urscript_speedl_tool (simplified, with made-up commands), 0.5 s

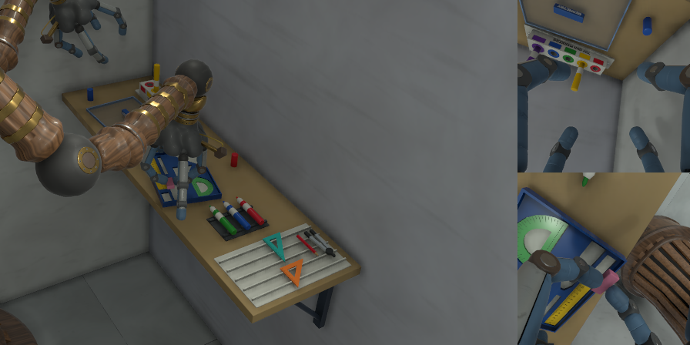R -110 960 1295, -15 99 -5, -95 -16 -27, 12, tips 0 -15 163, 137 0 165, 0 16 162, -137 0 165. L -351 796 1692, 43 81 40, -85 51 -13, 115, tips 0 67 179, 67 0 179, 0 -67 179, -67 0 179. Camera 1770, 6 57 82, 99 -11 0

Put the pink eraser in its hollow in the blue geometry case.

right: speedl(in_tool([0.005, 0.009, 0.025, -0.02, 0.01, -0.18]), a=5)
right: rq_move(243)
right: set_thumb([0.000, 0.000, 0.000])
right: set_index([0.000, 0.000, 0.000])
right: set_middle([0.000, 0.000, 0.000])
right: set_ring([0.000, 0.000, 0.000])
left: speedl(in_tool([0.000, 0.000, 0.000, 0.00, 0.00, 0.00]), a=5)
left: rq_move(105)
left: set_thumb([0.000, 0.000, 0.000])
left: set_index([0.000, 0.000, 0.000])
left: set_middle([0.000, 0.000, 0.000])
left: set_ring([0.000, 0.000, 0.000])
